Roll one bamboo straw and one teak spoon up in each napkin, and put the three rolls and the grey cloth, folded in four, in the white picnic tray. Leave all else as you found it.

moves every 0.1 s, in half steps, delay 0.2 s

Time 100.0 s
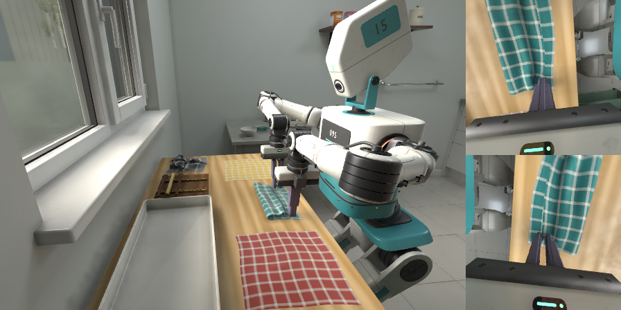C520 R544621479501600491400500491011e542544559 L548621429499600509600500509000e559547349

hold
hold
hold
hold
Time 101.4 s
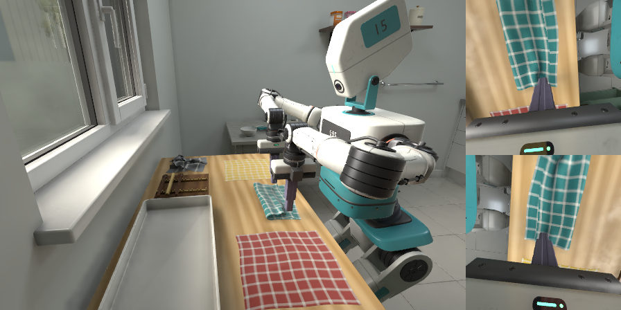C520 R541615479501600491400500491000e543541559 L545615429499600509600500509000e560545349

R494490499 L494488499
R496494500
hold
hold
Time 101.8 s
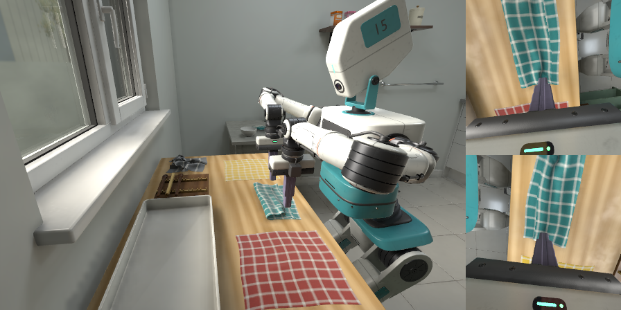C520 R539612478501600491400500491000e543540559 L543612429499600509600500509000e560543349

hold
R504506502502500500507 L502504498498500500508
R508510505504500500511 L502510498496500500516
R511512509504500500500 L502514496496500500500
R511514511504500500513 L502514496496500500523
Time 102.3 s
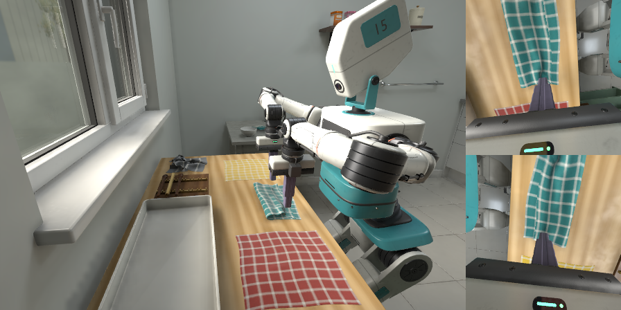C520 R540612479501600492400500491000e543540559 L544612429499600508600500509000e560543350

R511516509504500500500 L504514496496500500500
R509516507504500500500 L504516496496500500500
R506516505 L502516498
R502516502502500500500 L500516500498500500500
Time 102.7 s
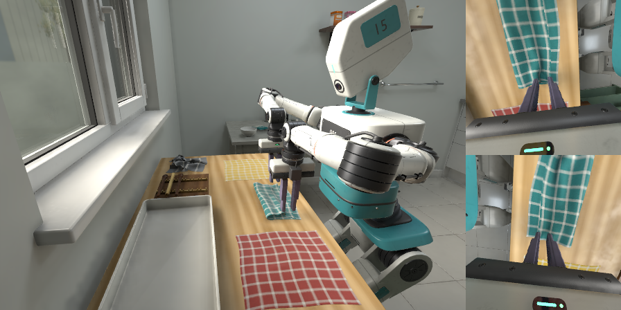C520 R542615481500600495400500491016e543540559 L544616428499600505600500509023e559543351

R500516500 L500516500
R500518500 L500518500
R500516500 L500516500
R500510500 L500512500
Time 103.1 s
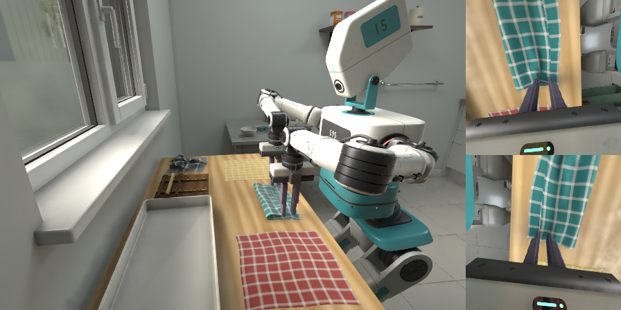C520 R543619481500600497400500491016e542542558 L545619428500600503600500509023e558545352

R500506500
R500502500
hold
hold
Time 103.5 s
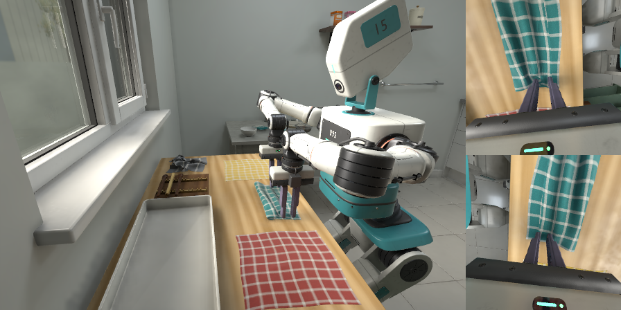C520 R543621481500600496400500491016e542543558 L545621428500600503600500509023e557546352

R500500500
R500502500 L500502500
hold
L500502500
R500502500 L500504500
hold
R500504500
hold
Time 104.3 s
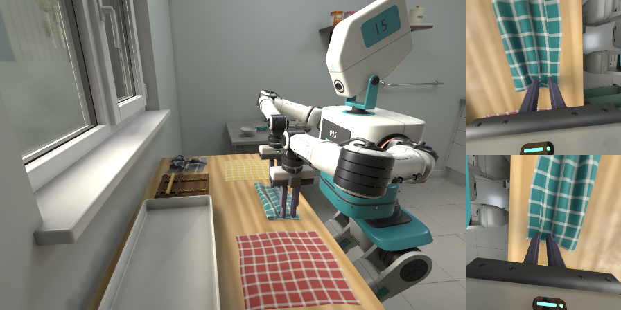C520 R543622481500600496400500491016e541543558 L545621428499600503600500509023e557546352

R500504500500500500497 L500504500500500500497
hold
R500502500
hold
R500504500 L500502500
hold
R500504500500500498497 L500504500500500500495
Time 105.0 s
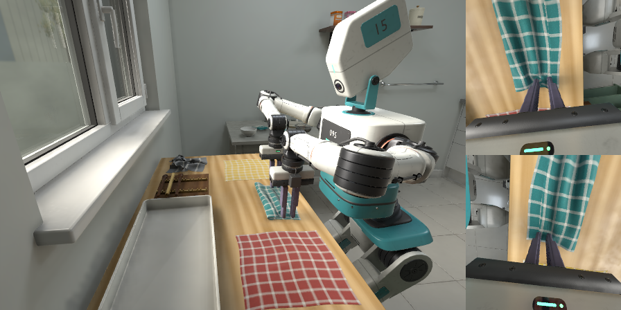C520 R543621481500600497400500491014e541543558 L545621428499600503600501509020e557546352

L498504500
R498502500500500500497 L498504500500500498496
L496504500
R498504500500500500497 L496504500500500500497
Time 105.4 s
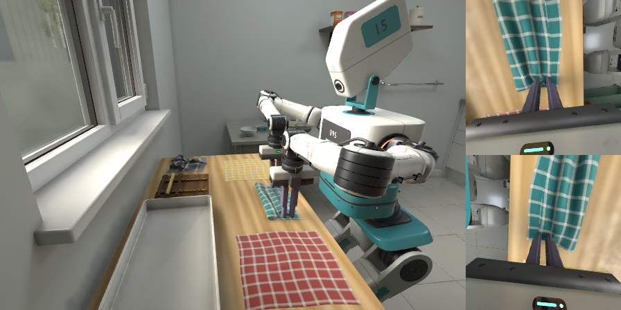C520 R543621481500600497400500491007e541543558 L544621428499600504600501509012e557546352

R496504500
R496504500500500500506 L496504500500500500497
hold
R496504500 L496504500500500500497
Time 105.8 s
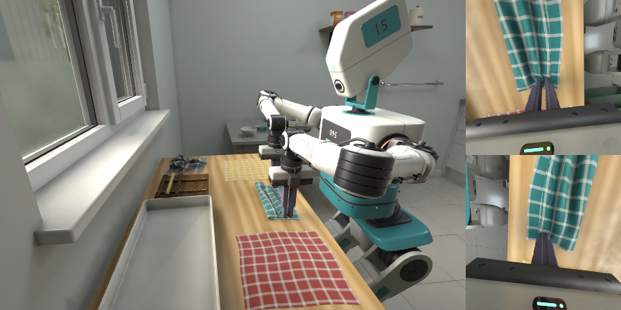C520 R542622481500600497400500491000e541543558 L544621428499600504600500509004e557547352

L496504498
R496504502500500500497 L494504499
hold
L496506500
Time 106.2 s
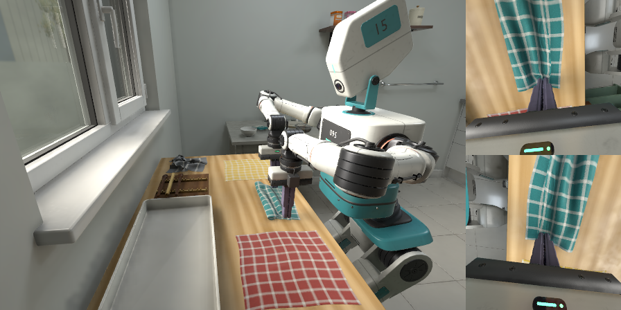C520 R542622481500600497400500491002e541543557 L543621428499600504600500509002e557547352

R498504500500500500504 L498506498500500500504
L498504498
R498504500500500500490
hold
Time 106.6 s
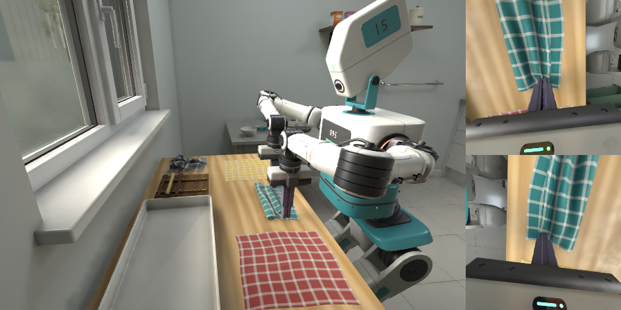C520 R541622481500600497400500491000e541543558 L543621428499600504600500509002e557547352

hold
hold
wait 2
R500496502500500500510 L498500500
R500488502500500498509 L498494500
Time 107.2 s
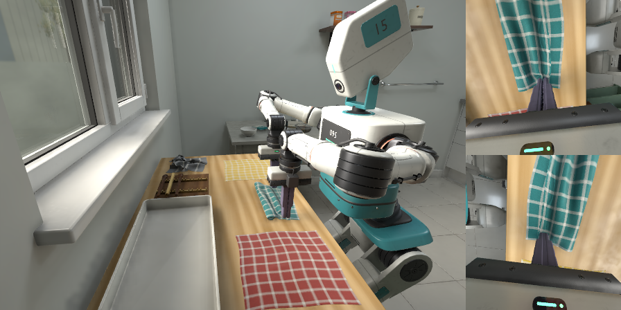C520 R541622481500600497400500491000e541543557 L543621428499600504600500509002e557547352

R500482500 L498486500
R500478498500500500512 L496482500
R498476498 L496480500
R500478500500500500508 L496480500
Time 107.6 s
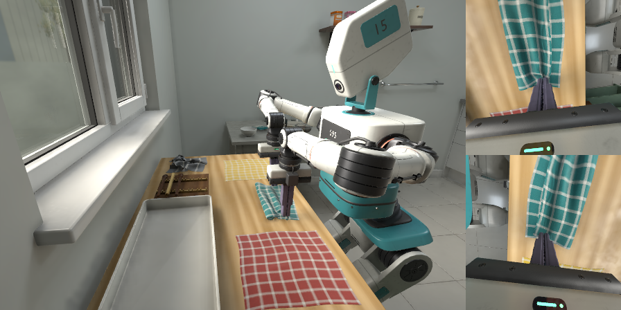C520 R541619481501600497400501491008e542543558 L542619428499600504600500509002e558546352

R500482500498500500500 L494480499
R498482498498500500510 L490478499
R496482498498500500500 L488476499
R494484497496500500505 L486476499
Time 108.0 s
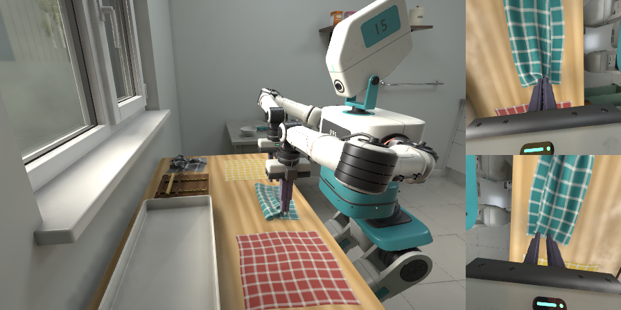C520 R541614481501600496400500491021e543541558 L541615427499600504600500509002e558544352

R494484495494500499500 L484478499
R494484495494500499504 L482480498
R494484495494500499500 L480484498
R494486495494500499504 L478486498
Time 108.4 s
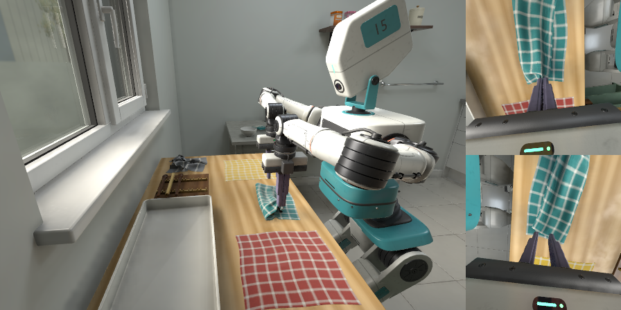C520 R540610480501600493400500491030e544540560 L538609427500600504600500509002e558542352

R495488493494500499500 L476488498
R495490493494500499500 L476490496
R496492496496500500500 L480492498
R498494498498500500500 L484494499
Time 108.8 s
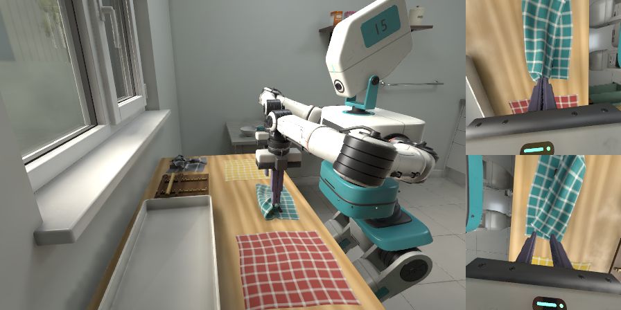C520 R539607479501599488400500491034e545540562 L533606427500600504600500509002e558542353

R498496500498500500500 L490496499
R498498500498500500503
R500500500
hold
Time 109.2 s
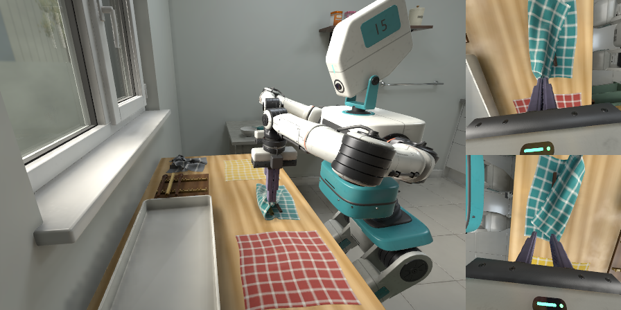C520 R538606479501599486400500491034e545540563 L530605426500600504600500509002e557541354

hold
hold
hold
R502502496502492502500
R505506494502484502500
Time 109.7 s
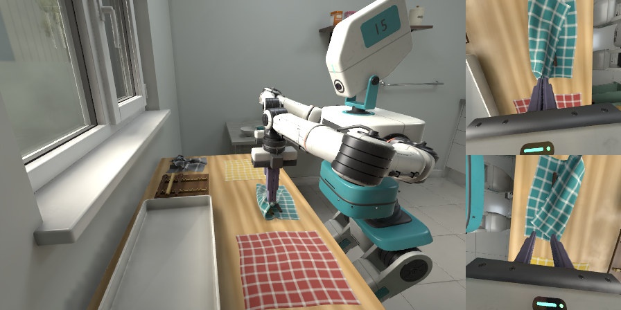C520 R538606479501599486400500491037e545540563 L530605426499600504600500509002e557541354

R505506492502480502497
R505506490504476502500
R507506489504472504500
R507508489504470504496e492494481
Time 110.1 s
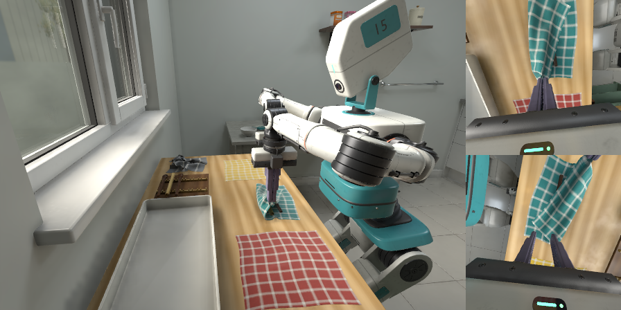C520 R539607477501599487402499478037e544541561 L530605426499600504600500509002e557541354

R507510489504468504500
R507508489504468504500
R509508489504466502500
R509510487506464503500
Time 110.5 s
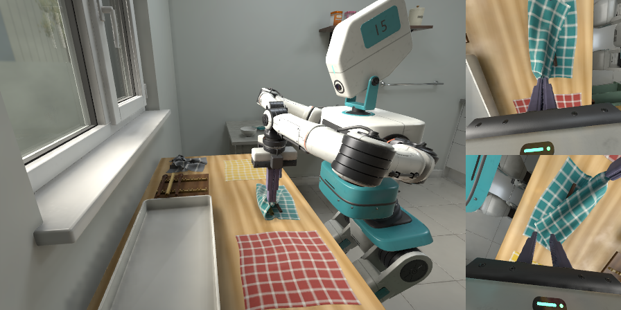C520 R541609474501600491410497456032e542540556 L530605426499600504600500509002e557542354

R507510485506464503500
R507510487504466502497
R509510489504468502500
R509510489504468502496
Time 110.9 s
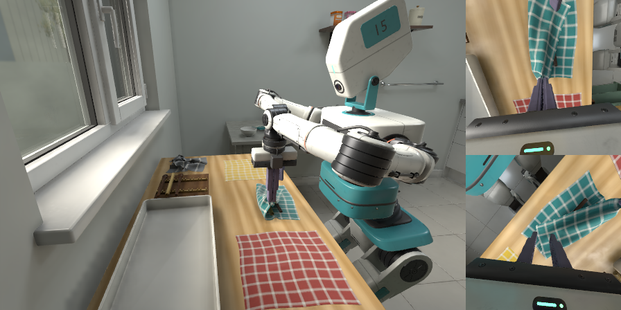C520 R543611471501600495426497433032e539541551 L530605426499600504600500509002e557542354

R507512489504470500500
R505512488504472500500
R505510490502476500500
R507510493502480500500e495498487
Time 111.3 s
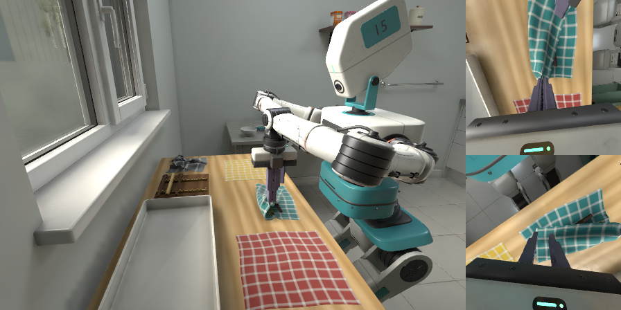C520 R544613469501600498444499417028e536542546 L530605426499600504600500509002e557542354

R505512494502484500500
R502512496502488502500
R502510498500494500500
R502510498500498500500
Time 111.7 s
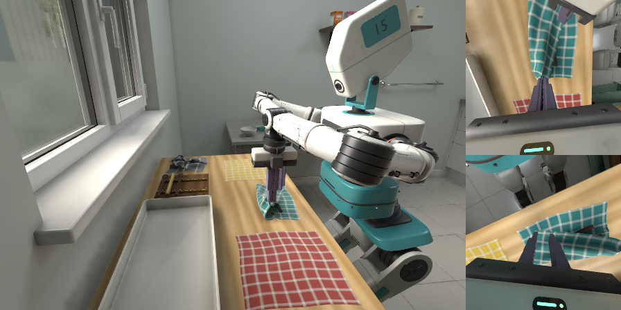C520 R545616467500600500457500410028e535543542 L530605426499600504600500509002e557541354

R500512500
R500514500
R500514500
R500512500
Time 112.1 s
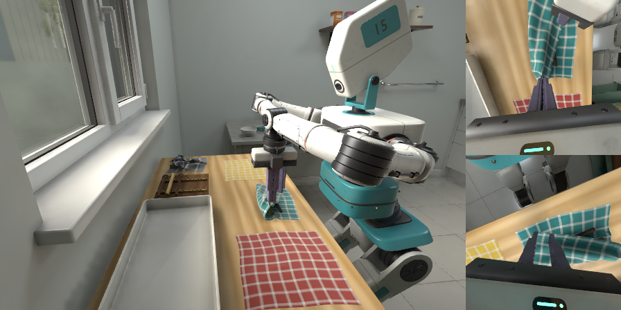C520 R546618467500600500458500409028e534544541 L530605426499600504600500509002e557541354

R500510500
R500508500
hold
R500502500
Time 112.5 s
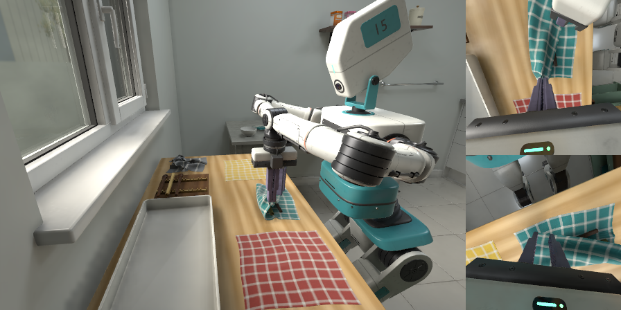C520 R546621467500600500458500409028e534545541 L530605426499600504600500509002e557541354

R500500500500500500497
R500500500500500500496
R500500500500500500509
hold
hold
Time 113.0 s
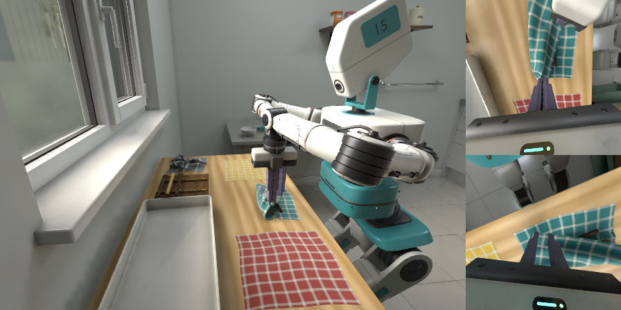C520 R546621467500600500458500409024e534546541 L530605426499600504600500509002e557541354

hold
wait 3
R498502500
hold
R500502500
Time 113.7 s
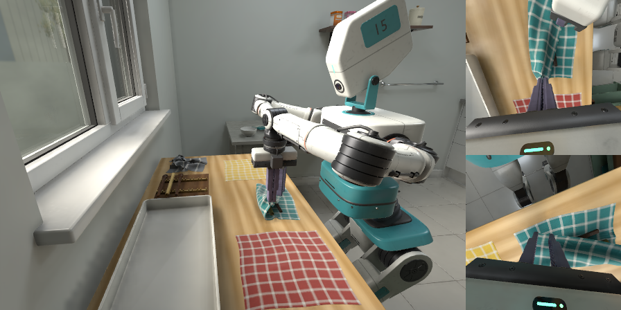C520 R546621467500600500458500409027e534546541 L530605426499600504600500509002e557541354

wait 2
R500502500
hold
R500502500500500500495
R500504500
hold
R500502500
hold
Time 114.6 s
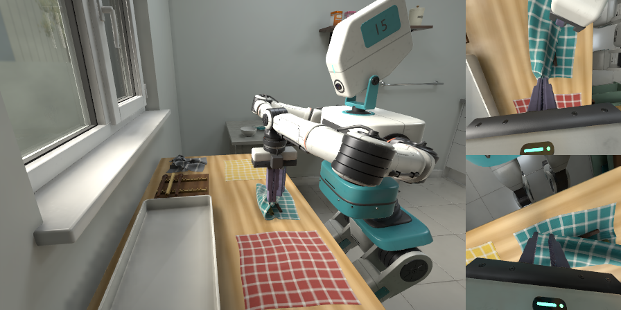C520 R545622467500600500458500409027e533546541 L530605426499600504600500509002e557541354

hold
R500502500500500500495
hold
hold
hold
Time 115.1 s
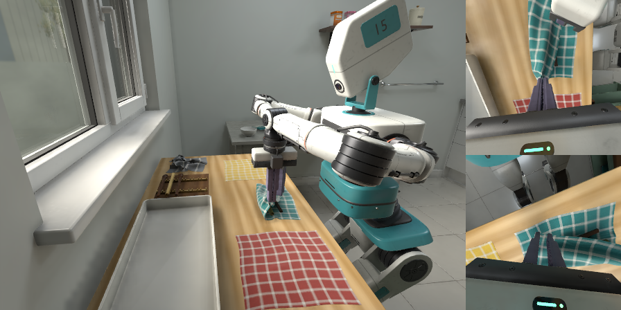C520 R545622467500600500458500409018e533546541 L530605426499600504600500509002e557541354

R500504500500500500495
hold
R500502500
hold
R500502500500500500496
hold
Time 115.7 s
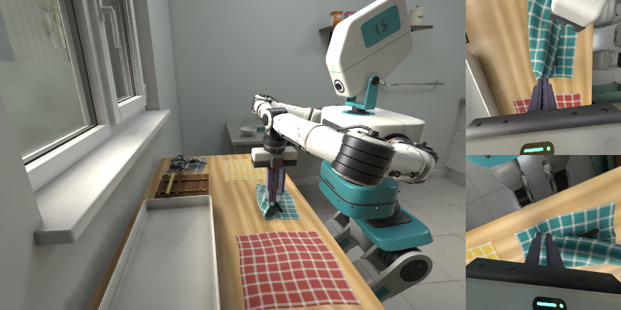C520 R545622467500600500458500409013e533546541 L530605426499600504600500509002e557541354

hold
R500504500
R500504500500500500497
hold
R500502500500498498506
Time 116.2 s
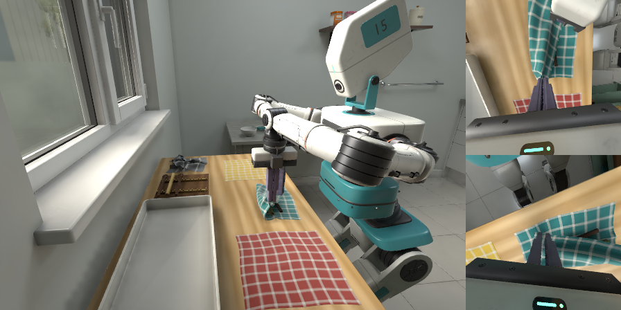C520 R545622467500600500458500409008e533546541 L530605426499600504600500509002e557541354

hold
R500502500500500500497
hold
R500504500
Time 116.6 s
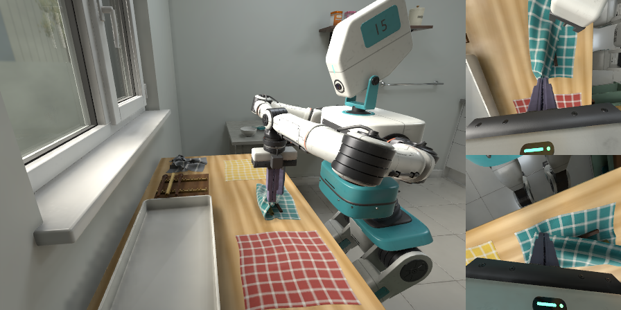C520 R545622467500600500459500409001e533546541 L530605426499600504600500509002e557541354

R500504500500500500497
hold
hold
hold
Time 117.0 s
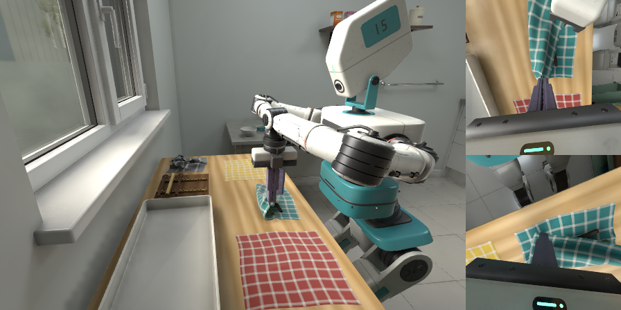C520 R545622467500600500459500409000e533546541 L530605426499600504600500509002e557541354

R500502500
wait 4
R502496502500500500506
R502490502500500500508
R500486500
R498486498500500500509
R498490496500496500500
R499494494500490500516
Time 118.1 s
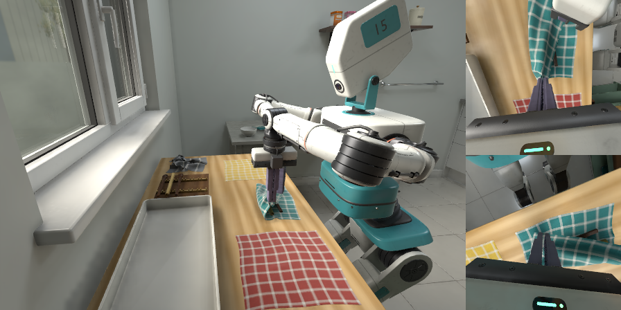C520 R546620467500600500459500409006e534545541 L530605426499600504600500509002e557541354

R497496490500480500500
R497496484500472500514
R498498482500468500500
R496498482500470500503
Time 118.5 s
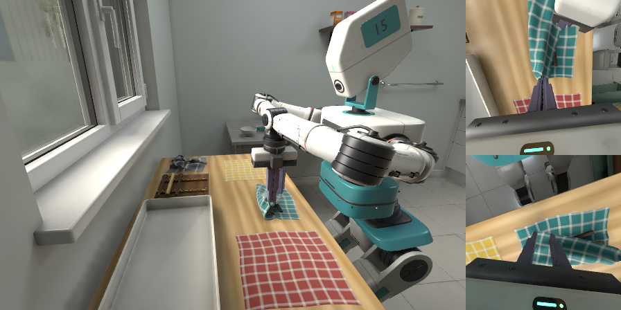C520 R545618466500600500466500406031e533545540 L530605426499600504600500509002e557541354

R497498488500480500500
R499500494500490500500
R500506498
R500510500500498500500
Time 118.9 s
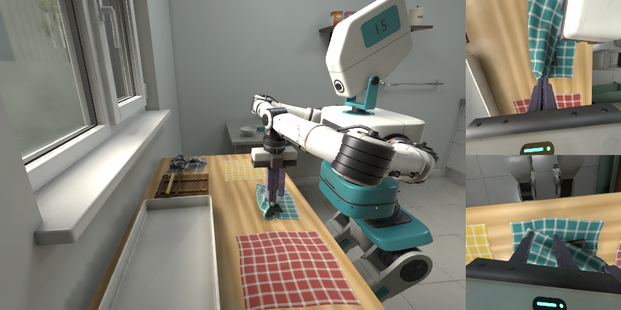C520 R544617462500600500487500401048e532546536 L530605426499600504600500509002e557541354

R500512500
R500512500
R500510500
R500508500
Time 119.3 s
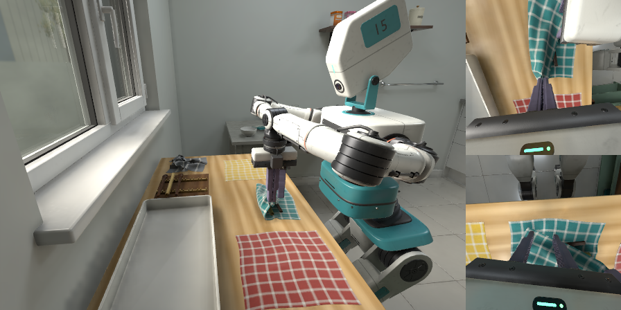C520 R544619462500600500489500401048e532547536 L530605426499600504600500509002e557541354

hold
R500502500
hold
hold
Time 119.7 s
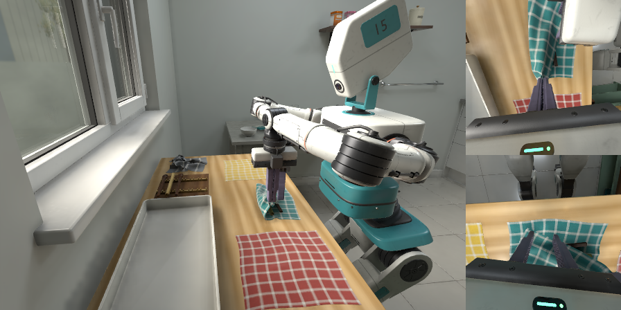C520 R544621462500600500489500401048e532548536 L530605426499600504600500509002e557541354

hold
R500502500
R500504500
R500504500
R500504500
hold
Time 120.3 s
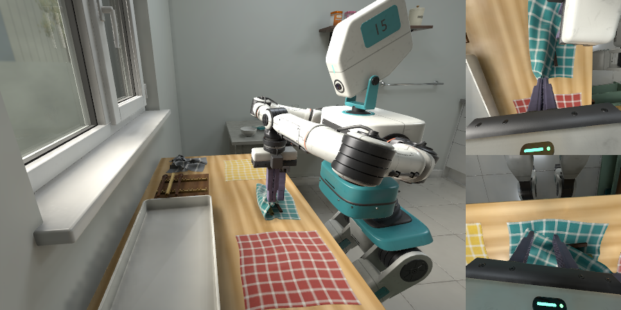C520 R544622462500600500489500401048e532548536 L530605426499600504600500509002e557541354

R500504500
hold
R500506500500500500494
hold
R500504500
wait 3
R500506500500500500495
